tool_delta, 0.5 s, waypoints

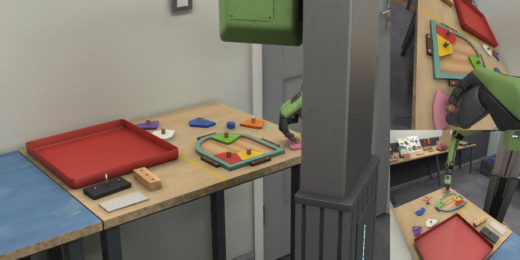R 276 691 1815, 18 97 18, -98 15 12, 18, tips 15 30 125, 24 63 126, 7 63 126, -10 40 66. Base. Camera 727, -1 34 94, 100 4 0

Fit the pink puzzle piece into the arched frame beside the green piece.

R502502508497497501482t500508500i500492500m500491500r500500499 B500500500
